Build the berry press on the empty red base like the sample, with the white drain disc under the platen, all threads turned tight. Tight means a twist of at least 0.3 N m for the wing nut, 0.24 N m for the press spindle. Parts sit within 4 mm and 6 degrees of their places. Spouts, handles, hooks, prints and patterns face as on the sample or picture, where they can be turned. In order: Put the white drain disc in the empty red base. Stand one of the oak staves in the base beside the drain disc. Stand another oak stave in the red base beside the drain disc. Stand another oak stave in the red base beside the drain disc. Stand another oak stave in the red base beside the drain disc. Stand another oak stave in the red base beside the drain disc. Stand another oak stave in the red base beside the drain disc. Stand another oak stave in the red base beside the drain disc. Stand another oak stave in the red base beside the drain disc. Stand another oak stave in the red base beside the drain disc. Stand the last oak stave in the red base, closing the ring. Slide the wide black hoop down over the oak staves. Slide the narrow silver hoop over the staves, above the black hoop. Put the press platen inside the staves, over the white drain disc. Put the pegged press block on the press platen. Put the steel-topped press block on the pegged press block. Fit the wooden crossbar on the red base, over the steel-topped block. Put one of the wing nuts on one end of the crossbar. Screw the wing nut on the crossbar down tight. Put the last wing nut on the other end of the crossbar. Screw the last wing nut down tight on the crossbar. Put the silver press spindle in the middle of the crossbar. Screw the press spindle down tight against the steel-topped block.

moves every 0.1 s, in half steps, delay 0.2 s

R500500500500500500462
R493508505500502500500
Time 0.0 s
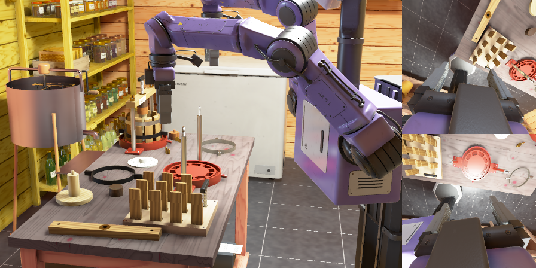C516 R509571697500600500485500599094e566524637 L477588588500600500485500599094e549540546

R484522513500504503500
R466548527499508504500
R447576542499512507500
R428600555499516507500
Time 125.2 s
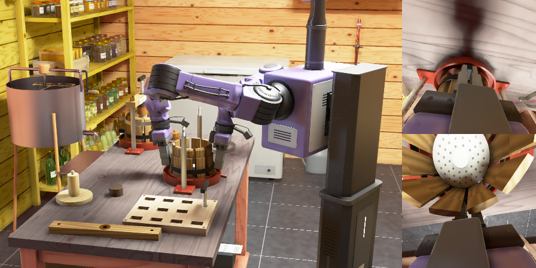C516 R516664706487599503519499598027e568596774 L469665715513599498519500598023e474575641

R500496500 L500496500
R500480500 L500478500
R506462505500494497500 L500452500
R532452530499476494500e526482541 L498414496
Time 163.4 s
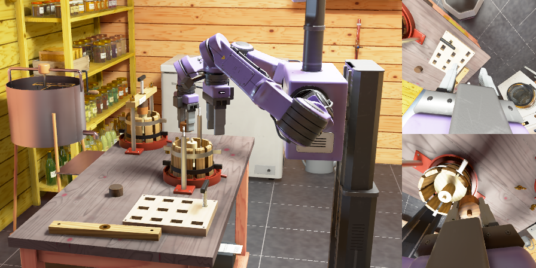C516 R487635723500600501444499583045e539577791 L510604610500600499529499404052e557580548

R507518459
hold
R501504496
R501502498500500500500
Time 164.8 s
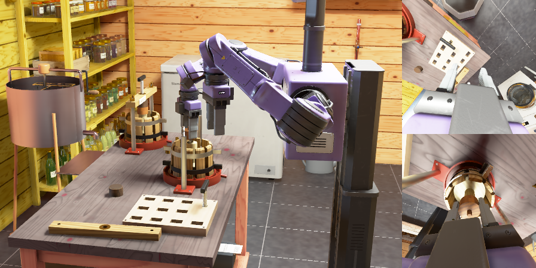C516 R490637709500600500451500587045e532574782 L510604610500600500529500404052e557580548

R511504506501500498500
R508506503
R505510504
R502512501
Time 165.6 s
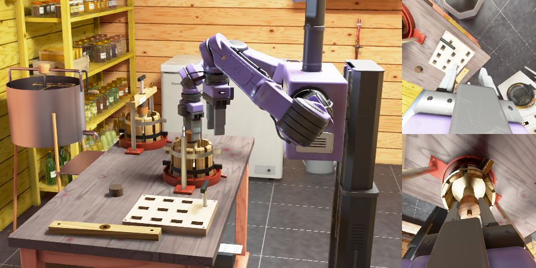C516 R492640711501600501451500587045e532575783 L510604610500600500529500404052e557580548

hold
hold
hold
hold
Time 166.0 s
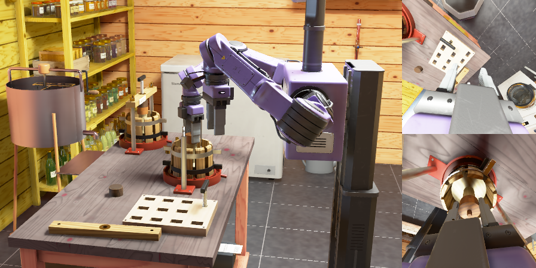C516 R492641711501600501451500587045e532576783 L510604610500600500529500404052e557580548

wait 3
R502502501500500500517 L486510512499500502518
R502498501 L469522524500502503500
R500480500e502498501 L440542544498502506500
R499456504 L415558563498504509500
R509424517 L394574576497506510500
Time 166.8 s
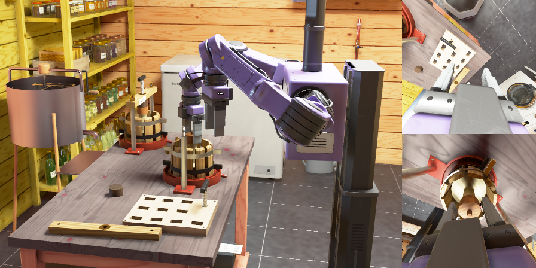C516 R492641711501600501451500587062e532576783 L509605611500600499529499404070e556579549

R523400539e542456531 L382582585499506512500
R547396570e571460559 L378586590499506512500
R567404599500500500500e596476581 L377586591499506514500
R582416621e619490592 L377586594499506514500
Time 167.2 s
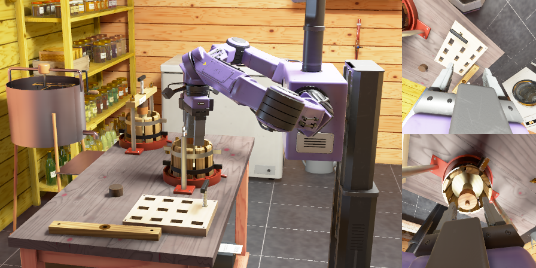C516 R494629714501600501451500587062e538570787 L491617624495600497526499403070e539572558

R588422631500500500500e632506591 L377584594499506514500
R589426632e636520582 L376586593499506514500
R588428631e635536571 L375586590499506514500
R586432627 L375586590499506514500
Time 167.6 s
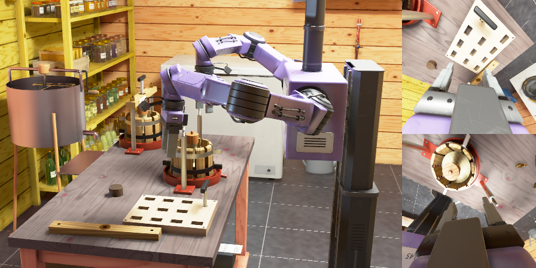C516 R505617730500600500451500587062e553569799 L474629637490599496523499403070e526572569

R581442617 L377586591499506514500e428554614
R564464594501500498500 L376584593499506514500e436560623
R546488567 L377586591500506513500e447568629
R524502537 L383586586500506513500e460570631
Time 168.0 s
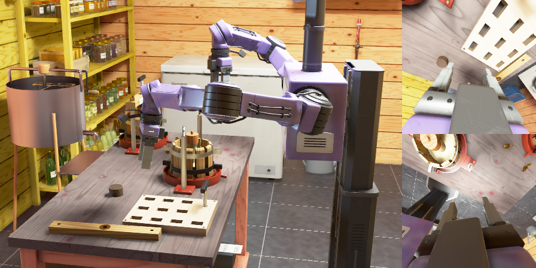C516 R519605751499600500451500587062e574575809 L454643652484599495520499402070e512577587

L395586575500506513500
L423576556
L451562536
L476538517501502506500
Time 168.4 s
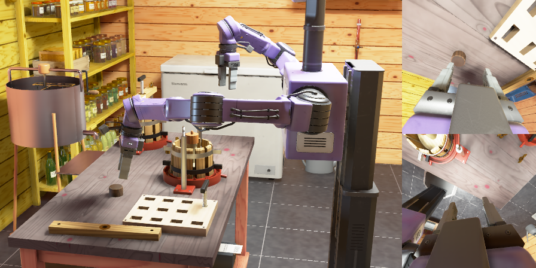C516 R525604760500600500451500587062e582581811 L435657666478597495517499401070e504589609

hold
hold
hold
hold
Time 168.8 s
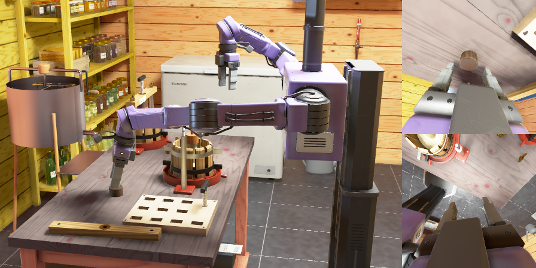C516 R525604760500600500451500587062e582581811 L429665671475597496516500401070e504594618

hold
hold
L500516500
L500532500
L500548503
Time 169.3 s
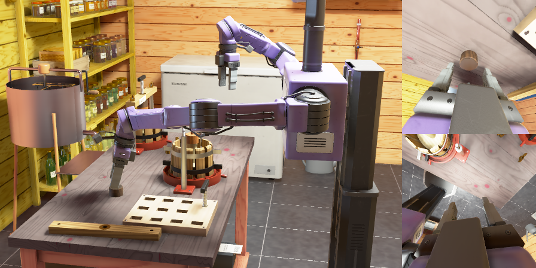C516 R525604760500600500451500587062e582581811 L429666671475597496516500401070e504594618

L500546503
L500534503
hold
hold
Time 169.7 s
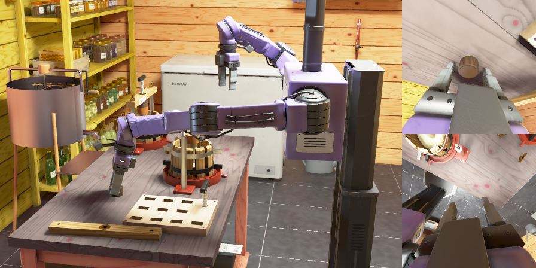C516 R525604760500600500451500587062e582581811 L429672671475597496516500401070e504597620

hold
L501500498500500500460
L500500500500500500460
L500500500500500500460
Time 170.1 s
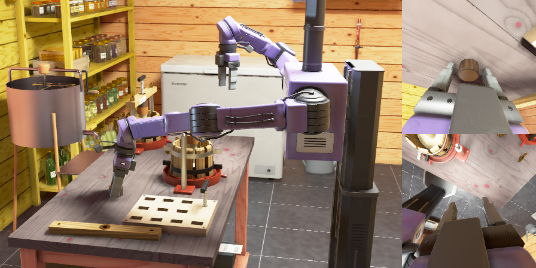C516 R525604760500600500451500587062e582581811 L429674671475597496516500401070e504598620

L500500500500500500490
L500500500500500500490
L500500500500500500490
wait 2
L514486508e500496487
L532470520
L561442538
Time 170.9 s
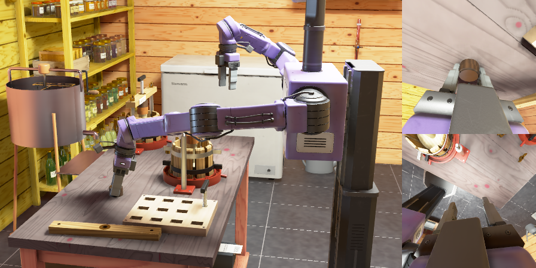C516 R525604760500600500451500587062e582581811 L429674671475597496516500401044e504598620

L587420554
L607402567
L618394573e506420489
L621390576e509422502
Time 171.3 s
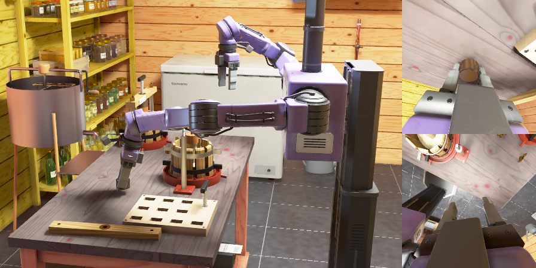C516 R525604759500600500451500587062e582581811 L436667676474596496516500401044e504593616

L623390577e511426511
L624388578
L624388578
L624388578
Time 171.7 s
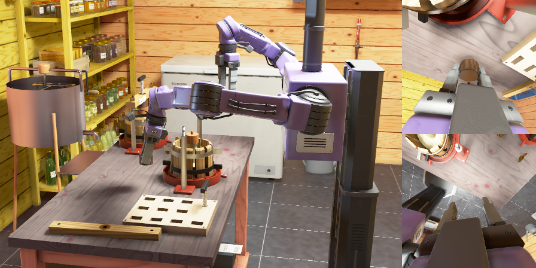C516 R525604760500600500451500587062e582581811 L455649688474596496516500401044e505580615

L626394576e529422551
L627414578e531434558
L620442574e530450559
L591486556e519474551
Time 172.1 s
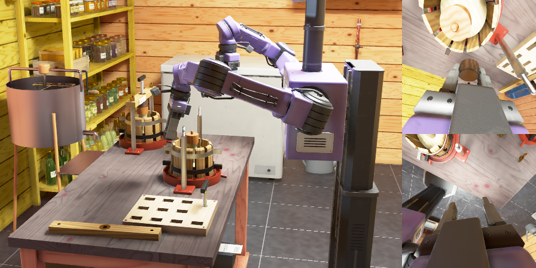C516 R525604760500600500451500587062e582581811 L475631700474596496516500401044e509567622

L554520535e507498533
L523530513
L506522502
hold
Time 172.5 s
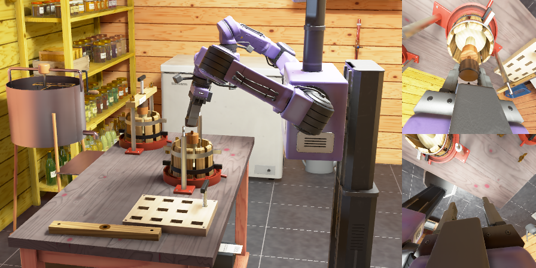C516 R525604760500600500451500587062e582581811 L492626710474597495516500401044e512561630

hold
hold
hold
hold
